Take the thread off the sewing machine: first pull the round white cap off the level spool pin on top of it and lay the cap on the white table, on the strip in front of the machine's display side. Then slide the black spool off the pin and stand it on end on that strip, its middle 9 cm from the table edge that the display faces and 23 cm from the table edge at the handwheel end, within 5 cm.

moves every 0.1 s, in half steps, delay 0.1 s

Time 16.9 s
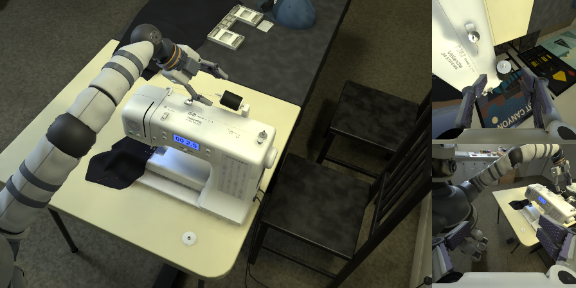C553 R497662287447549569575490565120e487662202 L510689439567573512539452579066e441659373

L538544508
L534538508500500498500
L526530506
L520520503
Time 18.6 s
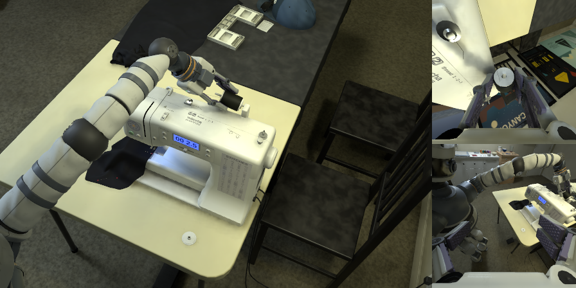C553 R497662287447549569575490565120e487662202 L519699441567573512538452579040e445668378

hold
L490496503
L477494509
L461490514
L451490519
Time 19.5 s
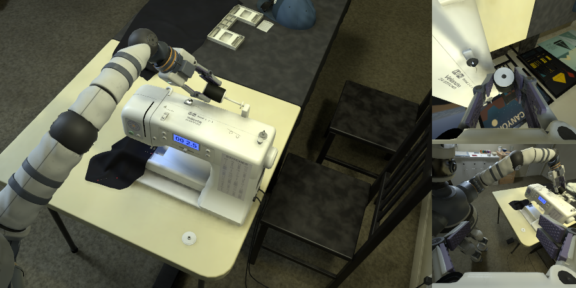C553 R497662287447549569575490565120e487662202 L506697446568573512538451579040e439661378

L471496510
L490498503
hold
L500500500
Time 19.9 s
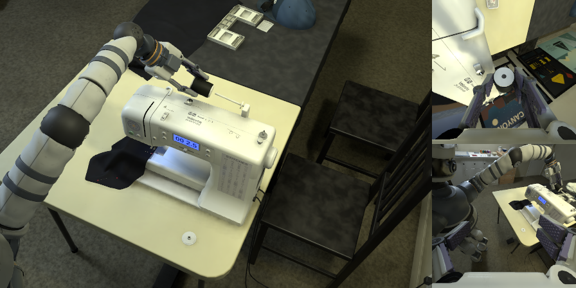C553 R497662287447549569575490565120e487662202 L499695449567573512538452579040e436660379

hold
L495494490502500500500
L486480473504504500500e488462469
L477468451510514503500e485446451
Re502500500 L472468432520526505500e484442437
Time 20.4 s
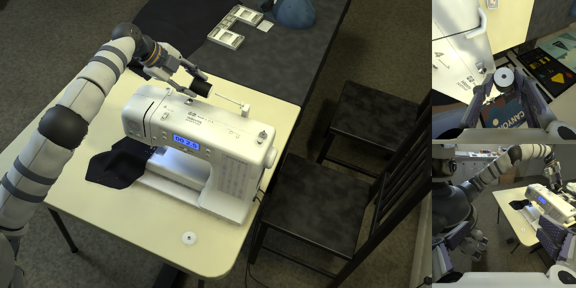C553 R497662287447549569575490565120e487663202 L498694447568573513539450578040e435656376

L473468422528534506500
L473480414532542506500
L473486412534546506500e483458423
L473492410536548506500e499472418
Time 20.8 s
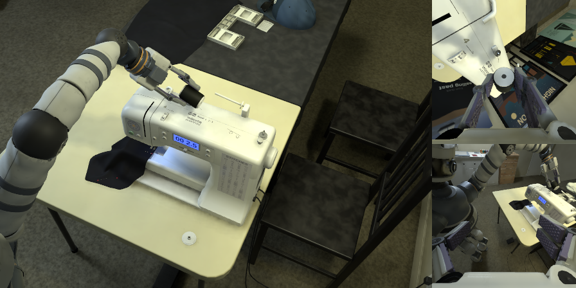C553 R497662287447549569575490565120e488663202 L492688432568572511555439557040e431644361

L475502410536548506500e519488415
L475510410536548504500e515492415
L477524414536546504500
L477540418536548504500
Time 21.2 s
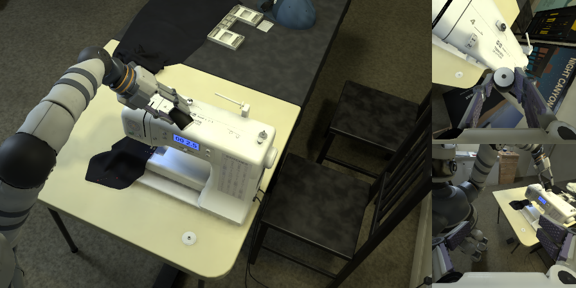C553 R497662287447549569575490565120e487662202 L486688414570571508569431520040e432640344

L480550427538548504500
L482564433538548504500
L485574443538548504500
L487580455536546502500
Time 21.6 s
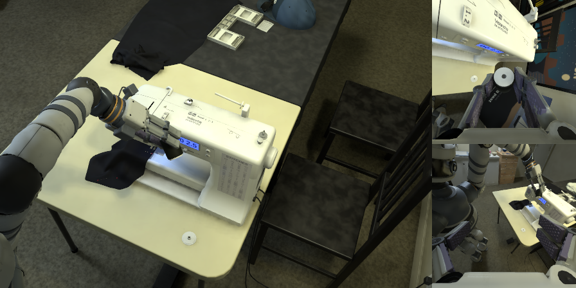C553 R497662287447549569575490565120e488663202 L482698399570571505570432479040e430638332

L488584463536546502500
L490586471538546500500
L493588476538546500500
L495590482538546500500
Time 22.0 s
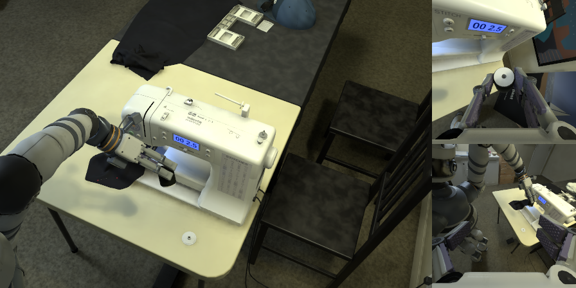C553 R497662287447549569575490565120e488663202 L480715391571571500558443441040e430638334

L495592486538544500500
L495592488538544498500e545534553
L495590490538544498500
L496592492540546498500
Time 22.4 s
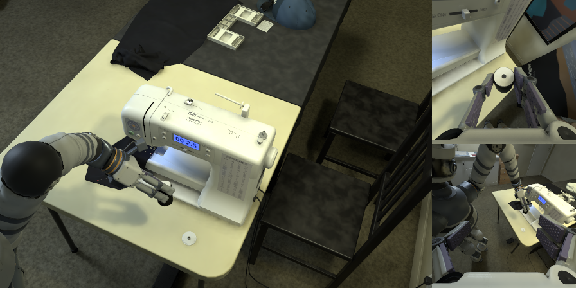C553 R497662287447549569575490565120e488663202 L479733387571571497534462414040e436643344

L498594494540546496500
L498592496538546496500
L498590498532538496500
L498588498526530498500
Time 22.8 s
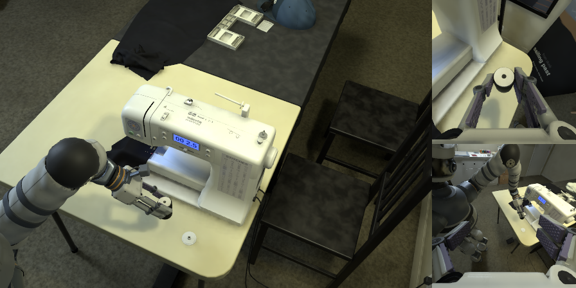C553 R497662287447549569575490565120e487663202 L479752386571570493504487401040e448655355

L498580498518518497500
L500566500
L500548500502502500500
L500532500
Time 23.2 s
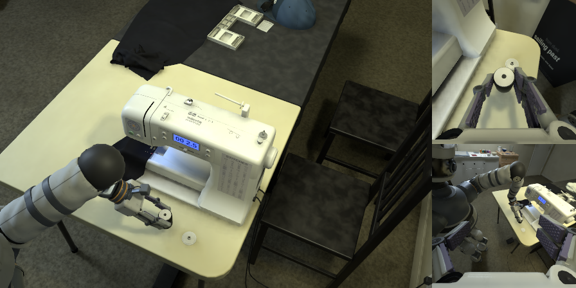C553 R497662287447549569575490565120e487663202 L479769386571570492489500401040e455670363

L500520500
hold
hold
hold
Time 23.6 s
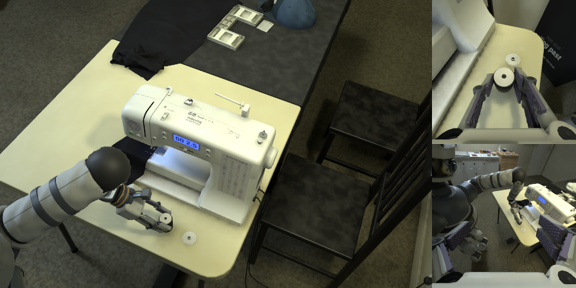C553 R497662287447549569575490565120e488663202 L479773386571570492489500401040e457674364

L498502500
L500508500
L500512500
L500512500
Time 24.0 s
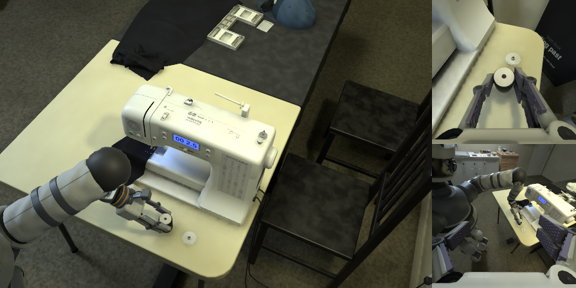C553 R497662287447549569575490565120e488663202 L479774386571570492489500401040e457674365

L500500500
hold
hold
hold
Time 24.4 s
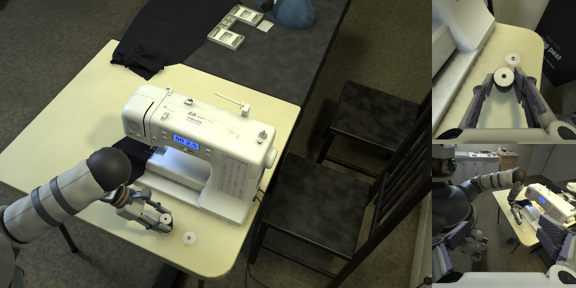C553 R497662287447549569575490565120e488663202 L479774386571570492489500401040e457675365

hold
hold
L500500500500500500535
hold
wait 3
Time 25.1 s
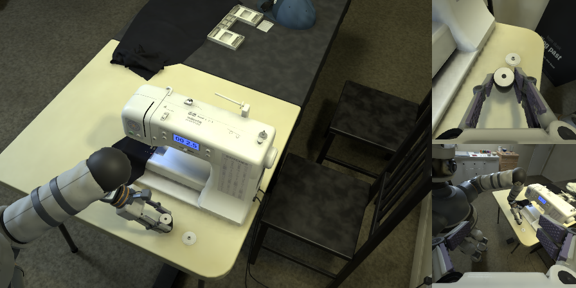C553 R497662287447549569575490565120e488663202 L479774386571570492489500401042e457675365

hold
hold
hold
L496492500
L488474501
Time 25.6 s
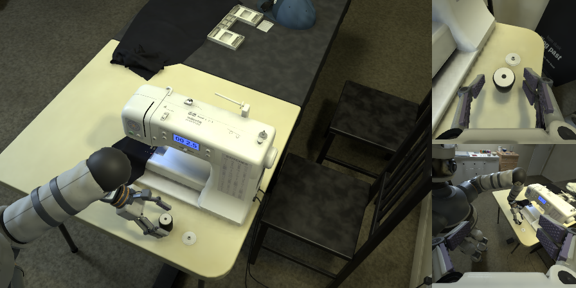C553 R497662287447549569575490565120e488663202 L479774386571570492489500401075e457674365

L482454501
L480436503
L482428503
L484424501
